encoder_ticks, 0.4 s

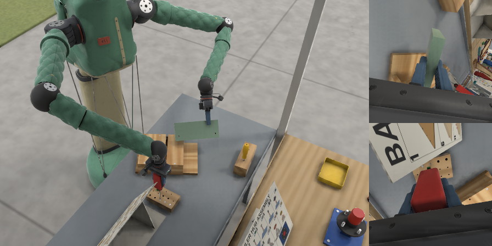R joints 99 30 -124 84 -79 61 117, 880 -171 209, 1 0 -100, -92 -39 -1, 42. L joints 42 66 -67 123 36 -44 -53, 697 273 182, 61 -33 -72, 61 -38 69, 18. Torso joints 851. Base. Camera 1763 -688 1612, -57 42 -71, 58 81 2
3171,2390,639,3009,1150,2743,3374,42,2532,2800,1282,3445,2459,1549,1446,18,851,0,0,2048

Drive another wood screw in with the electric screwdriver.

3210,2405,654,3043,1162,2778,3370,32,2530,2804,1283,3448,2460,1554,1449,0,851,0,0,2048
